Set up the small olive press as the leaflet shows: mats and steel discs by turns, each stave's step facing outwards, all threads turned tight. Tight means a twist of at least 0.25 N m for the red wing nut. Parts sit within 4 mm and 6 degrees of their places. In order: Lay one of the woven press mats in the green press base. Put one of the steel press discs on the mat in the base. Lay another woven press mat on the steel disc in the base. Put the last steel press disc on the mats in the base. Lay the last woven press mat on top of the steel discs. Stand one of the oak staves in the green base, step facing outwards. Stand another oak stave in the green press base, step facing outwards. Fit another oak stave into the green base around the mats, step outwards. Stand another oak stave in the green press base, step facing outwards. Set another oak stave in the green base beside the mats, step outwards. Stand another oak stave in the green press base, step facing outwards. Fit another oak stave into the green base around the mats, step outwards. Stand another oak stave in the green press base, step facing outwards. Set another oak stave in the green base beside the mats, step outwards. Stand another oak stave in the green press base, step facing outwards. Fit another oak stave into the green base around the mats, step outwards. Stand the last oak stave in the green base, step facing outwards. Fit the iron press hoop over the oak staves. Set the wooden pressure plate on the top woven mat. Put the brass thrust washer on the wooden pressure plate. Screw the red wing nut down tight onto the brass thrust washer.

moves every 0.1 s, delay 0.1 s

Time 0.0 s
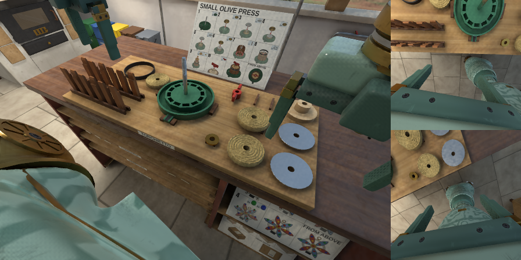C549 R541550281500600500578500437110e599501237 L447543349500600501578501437110e398491295 E539549

hold
R500497499 L500497499e502493497
R499490499e497487495 L499490499e505482493
R499482498e494477492 L499481498e505474492
R499475498501500499500e493472491 L499475498501500500500e502474495
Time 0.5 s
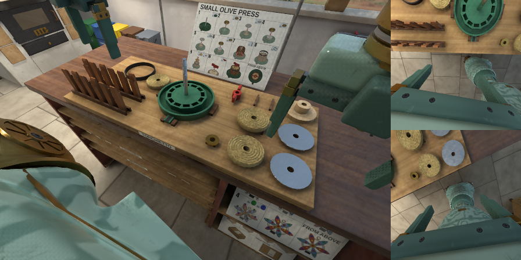C549 R542549282500600499578499437110e599501237 L447543349500600501578501437110e400490294 E539549

R499473499e494473492 L499474499e496481501
R500476499500500500500e494475493 L499477500e496482502
R500480500e496478494 L500480500e500477500
R501480500e496478495 L501480500e502475499
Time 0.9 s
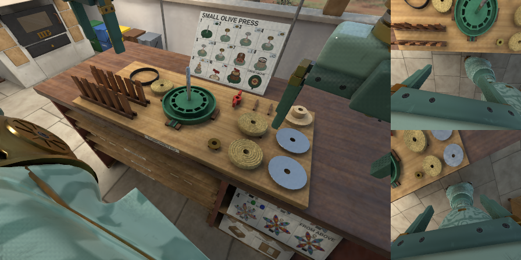C549 R544548284501600500578499437110e598498236 L450542352500600501578501437110e403489297 E539549

R501479500e495477495 L501479500e502475499
R500480500e495478495 L500480500e503475499
R500485501e497481497 L500484501e504474498
Re499488499 Le503482501
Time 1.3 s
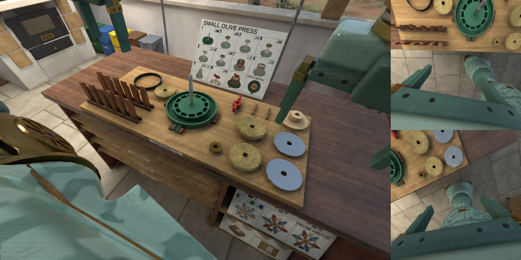C549 R546548287501600500578499437110e598497237 L452542355500600501578501437110e405486299 E539549

L501498500499500500500
hold
hold
hold
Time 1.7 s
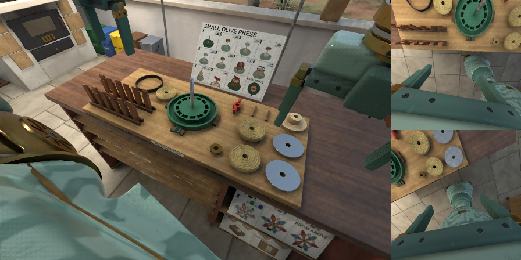C549 R547551288501600500578499437110e599498237 L453544356500600500578500437110e407486300 E539549

hold
B501503501
R500499500 L500500500 B503511504
B505520508
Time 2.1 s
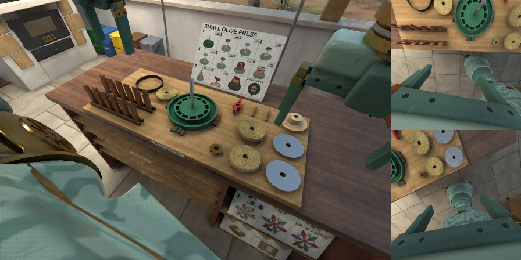C549 R547550288501600500578500437110e599498237 L453544356500600501578501437110e407486300 E539549

R498499503499500500500 B507529511
B509536514
B510543516
R499500499 B512549519
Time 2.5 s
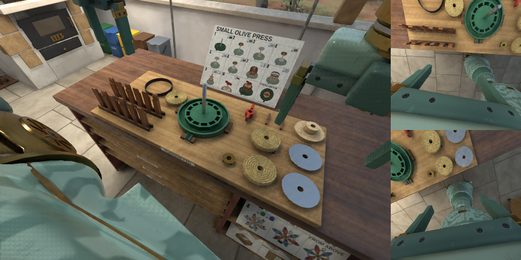C549 R547550288500600500578499437110e600498235 L453544356500600501578501437110e409486299 E539549

R498500500 B513554520
B514558522
B514559522
B514558522
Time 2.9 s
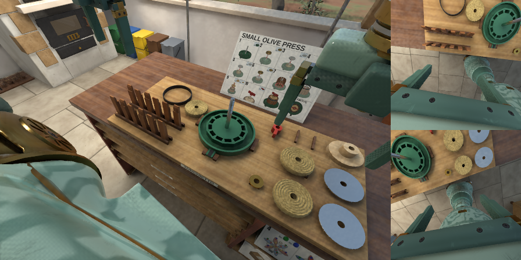C549 R547550288500600500578499437110e598498238 L453544356500600501578501437110e407486300 E539549

B513556521
B513554521
B512549519
B511544517
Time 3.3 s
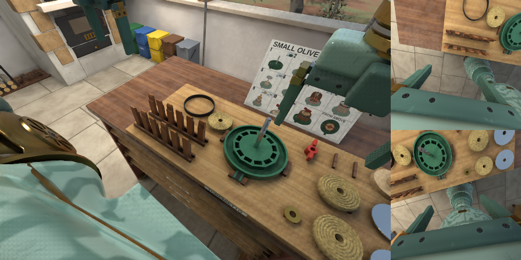C549 R547550288501600499578499437110e599498237 L453544356500600500578500437110e407486300 E539549

B509537514
B507529511
B505521508
B503512504
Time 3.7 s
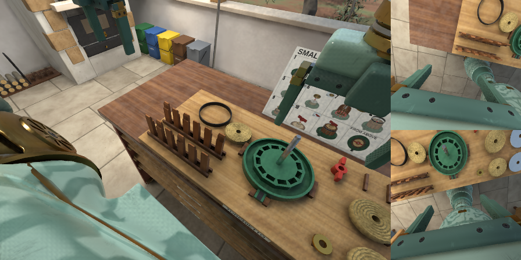C550 R547550288501600499578499437110e600498236 L453544356500600500578500437110e408486299 E539549

hold
hold
hold
hold
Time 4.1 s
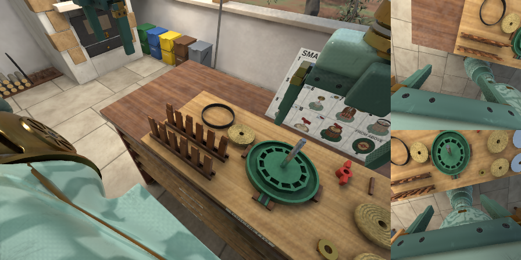C549 R547550288501600499578499437110e598498238 L453544356500600501578501437110e407486300 E539549

hold
hold
hold
hold
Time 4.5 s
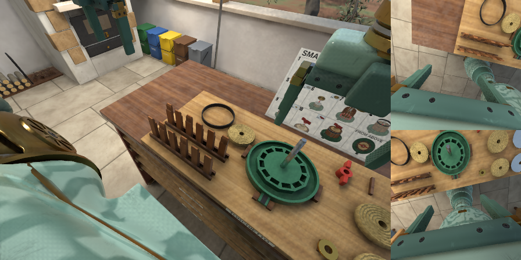C549 R547550288501600499578499437110e599498237 L453544356500600501578500437110e407486300 E539549

hold
hold
hold
L499501501500500498500
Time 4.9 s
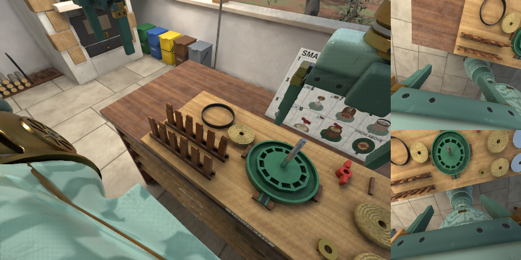C549 R547550288501600499578499437110e599498237 L453544356500600501578500437110e407486300 E539549

L497504503500501496500
L494508507499502493500
L493513510499503490500
L494518513499504488500
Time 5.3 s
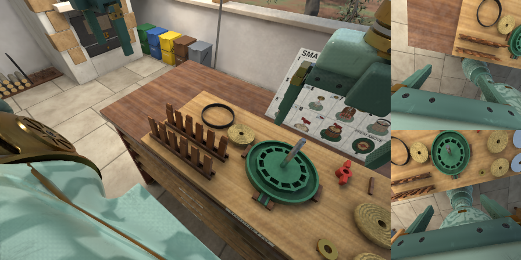C549 R547550288500600500578499437110e599498238 L451547358507600499576494436110e404489301 E539549

L497523514499505485500
L502528516499507483500
L509534517500510482500
L518539517500512482500e489555523
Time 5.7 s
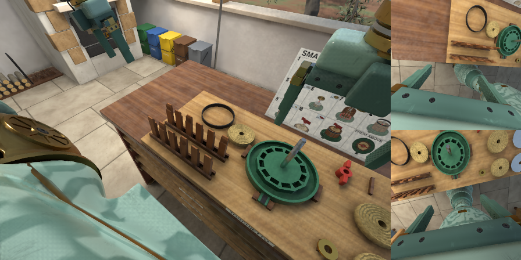C549 R547550288500600500578499437110e599498238 L451558365530595496567476429110e395505306 E539549

L530541515501514482500e497559527
L542542513502516482500e508558532
L554540510503519483500e518554534
L565535506505521484500e527551536
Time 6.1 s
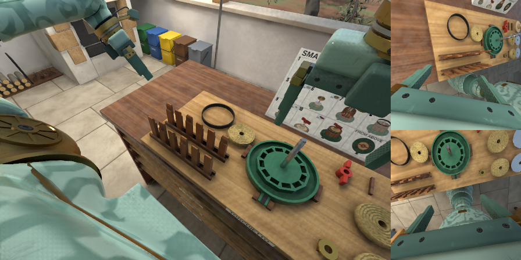C549 R547550288501600500578499437110e599498237 L466575371552585487541463417110e394529317 E539549

L573530501506523486500e537545536
L579523496508524487500e545535535
L582516491510524489500e550525533
L579510486512523491500e551517528
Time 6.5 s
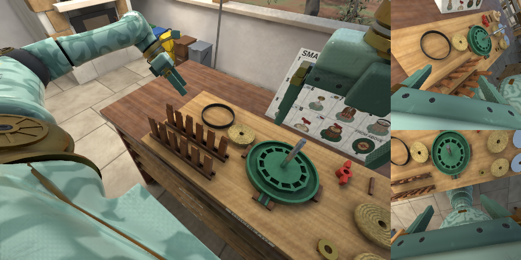C549 R547550288501600499578499437110e599498237 L497588371561575474502466406110e409548333 E539549

L574504483513523492500e552509524
L567500481513522493500e549502519
L558498480512519495500e545498515
L550496481511517496500e540495511
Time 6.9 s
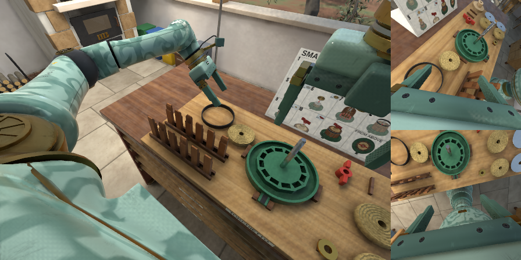C549 R547550288501600499578499437110e599498237 L528589364559574467467485407110e431553343 E539549

L539496485510513497500e532494507
L528496488508510498500e524494504
L518497491506507499500e515496502
L509498495503504499500e508498501
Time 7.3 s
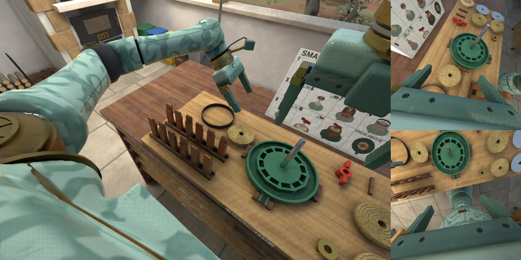C549 R547550288501600499578499437110e599498238 L543588358555576466449498414110e446551347 E539549

hold
L500499500
hold
hold
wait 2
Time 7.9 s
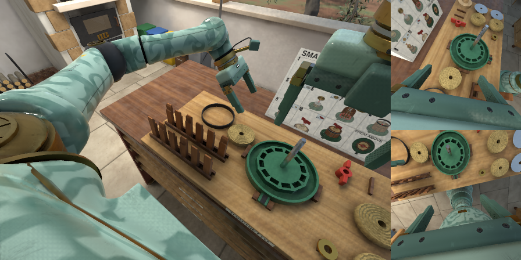C549 R547551288501600499578499437110e599498238 L545588357555577466447500415110e448550347 E539549

hold
L499499499
hold
L500499499
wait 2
R499500499500500501500
R495501499500499503500
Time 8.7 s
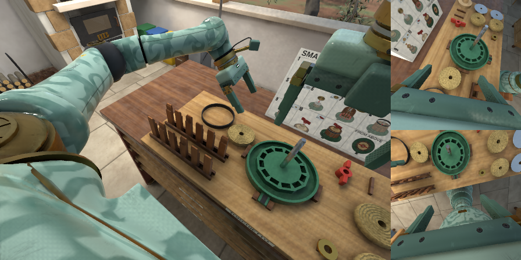C549 R547551288500600499578499437110e599498237 L545588357555577466448500415110e448550347 E539549

R490502499500499506500
R485502498499499510500
R480502497499498514500e508513502
R474501496499498518500e510516501
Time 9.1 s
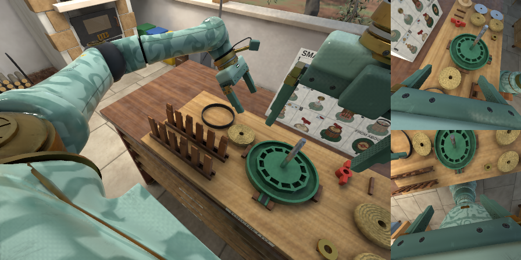C549 R542551288489599499578508439110e600501238 L545588357555577466448500415110e448550347 E539549

R469498495499499523500e512522502
R466494494498499527500e515527501
R464487493497500531500e516532501
R463479493496502534500e517538500
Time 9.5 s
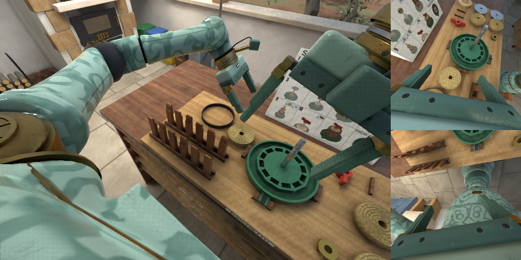C549 R529550286456590496573532440110e605509239 L545588357555577466448500415110e448550347 E539549

R465470494495505538500e515542500
R471461496494507541500e516547496
R481451499491510544500e515548492
R493443503488512547500e514551488
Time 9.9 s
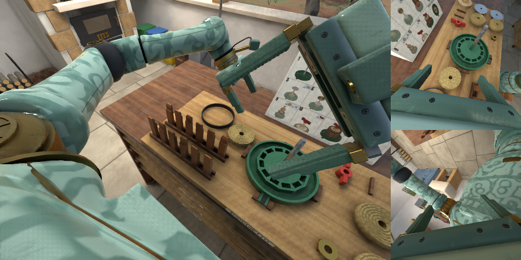C549 R515536284415553495541560431110e612526239 L545588357555577466448500415110e448550347 E539549

R509439508486514548500e511555485
R527438515483516550500e509558481
R546444521479517550500e506557477
R565454526476518550500e502558472
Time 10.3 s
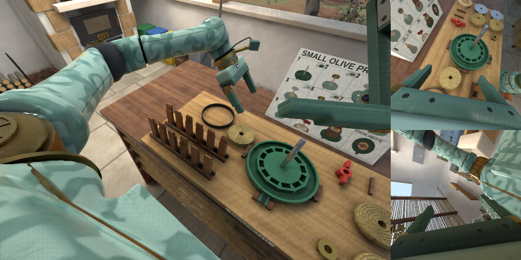C549 R519514287400496508491555417110e617547233 L545588357555577466448500415110e448550347 E539549

R581468530473519550500e498557468
R593488531470518550500e495554463
R601511529468518549500e492551459
R605534526465518548500
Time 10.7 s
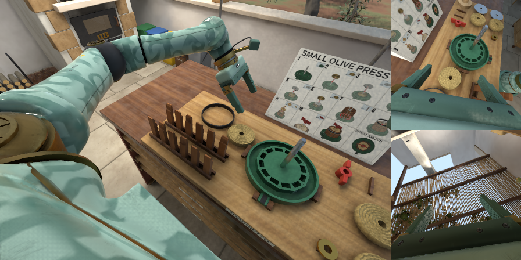C549 R556501301437441550446487417110e617569219 L545588357555577466448500415110e448550347 E539549

R602556518463516547500
R593574508463515545500e484535450
R583586497462513545500e483528450
R569588486463510546500e484519454
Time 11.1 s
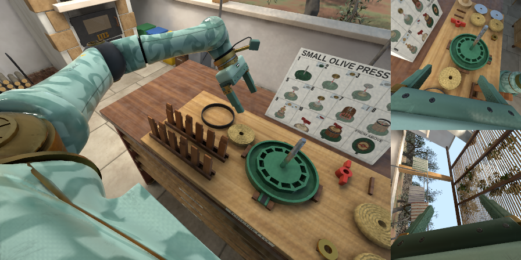C549 R593521307485451586458425449110e612585199 L545588357555577466448500415110e448550347 E539549

R555580477466507546500e488510459
R541569471470505544500e492503465
R528560466473505542500e494499469
R516554462475505540500e495496471
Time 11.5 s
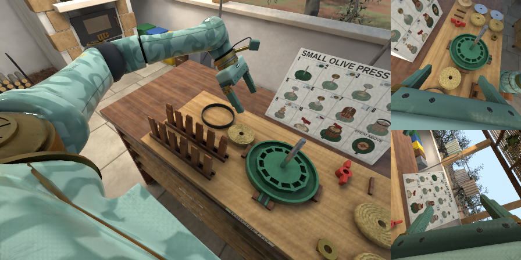C549 R619558298512504599523403501110e608590181 L545588357555577466448500415110e448550347 E539549

R506548459476504537500e496494472
R498540457477503534500e497492474
R493533457478502530500e498491477
R489528457479501527500e498489478
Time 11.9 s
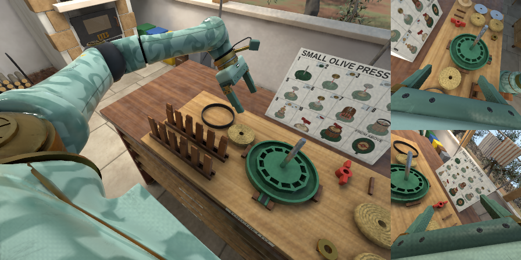C549 R621577280505542591568432528110e605588169 L545588357555577466448500415110e448550347 E539549

R485522458480500524500e498489480
R484516460482500521500e499489482
R484512463483500517500e500489484
R484508467485499515500e500489487
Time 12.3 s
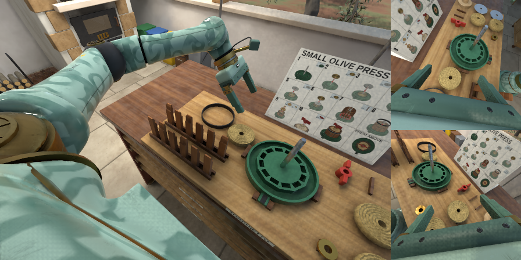C549 R615585263488563576585467541110e604584160 L545588357555577466448500415110e448550347 E539549

R485504470487499512500e500489489
R487503473488499510500e500490490
R489502477489498508500e501491492
R491501481492498507500e501492494
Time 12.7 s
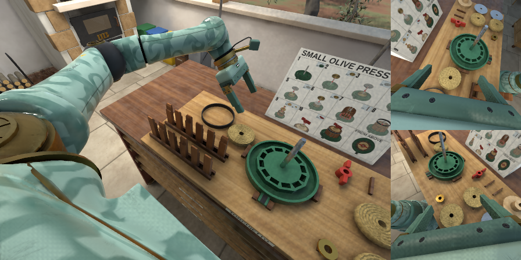C549 R610588252477572565588487545110e603580155 L545588357555577466448500415110e448550347 E539549

R493500485494499505500e501493496
R495499490495499503500e501496497
R497499494497500502500
R499500497499500501500
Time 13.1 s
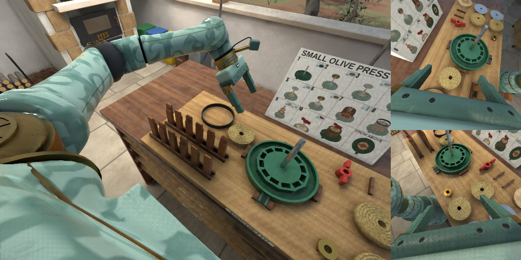C549 R607588246470577557588499548110e604578153 L545588357555577466448500415110e448550347 E539549

hold
hold
E499500
E484499
E455499
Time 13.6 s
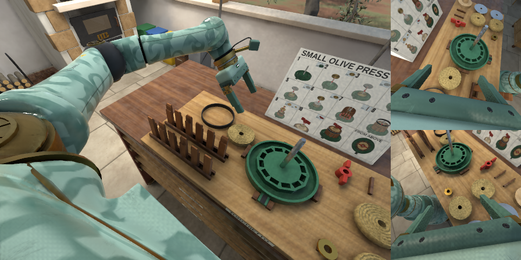C549 R607588245469577557588500548110e603578153 L545588357555577466448500415110e448550347 E539549

E420498
E393497
E382496
E391496
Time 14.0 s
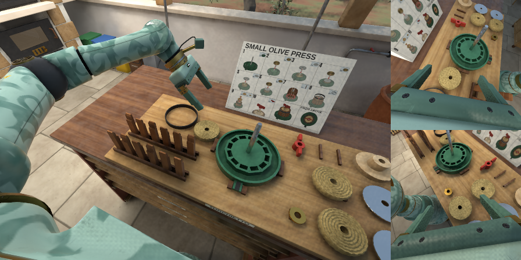C549 R597588278453577544568500574110e624578189 L502588364563577486478500402110e414550323 E520549

E418497
hold
hold
hold
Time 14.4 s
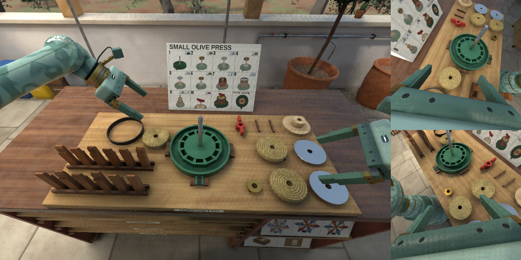C548 R576588307441577526540500592110e631578232 L458588356564577507511500401110e388551289 E501548

hold
hold
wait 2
R500510500 L500512500
R500523499 L500525500
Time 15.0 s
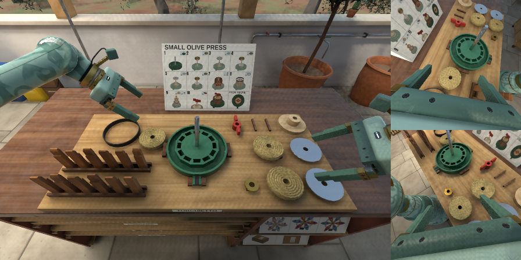C548 R575588308441577525538500592110e631578234 L456588356564577508513500401110e388551287 E500548

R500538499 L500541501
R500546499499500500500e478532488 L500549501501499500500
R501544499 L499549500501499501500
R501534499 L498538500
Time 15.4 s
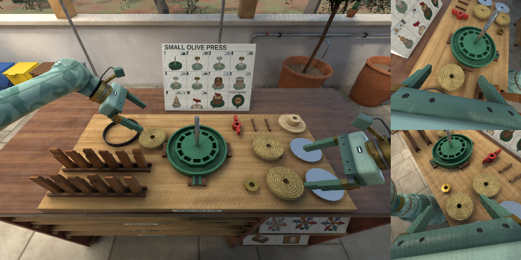C548 R575603308440576524538501592110e624588230 L457604356564577508513500401110e389558287 E500548

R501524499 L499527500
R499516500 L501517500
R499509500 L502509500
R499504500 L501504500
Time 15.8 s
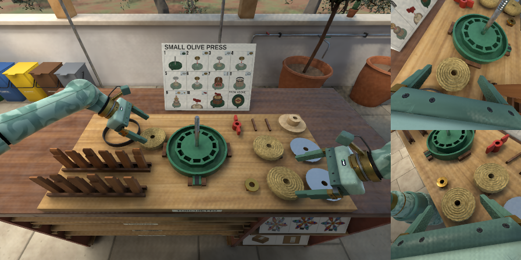C548 R575614308440576524538501592110e619594227 L456616356563577509513500401110e391564286 E500548

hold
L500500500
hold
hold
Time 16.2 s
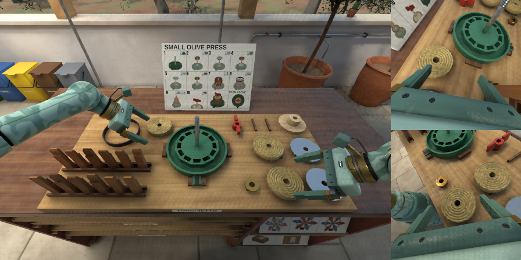C548 R575615308440577524538501592110e618595227 L457618356563577509513501401110e391565286 E500548

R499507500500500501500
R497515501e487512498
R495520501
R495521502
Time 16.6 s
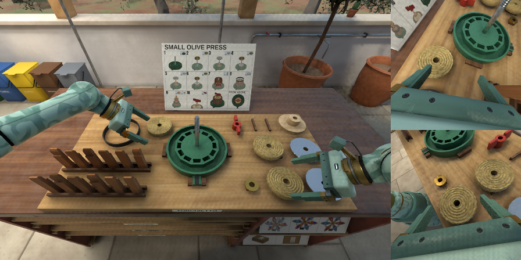C548 R574619308440576524538501592110e616597226 L457618356563577509513501401110e391565286 E500548

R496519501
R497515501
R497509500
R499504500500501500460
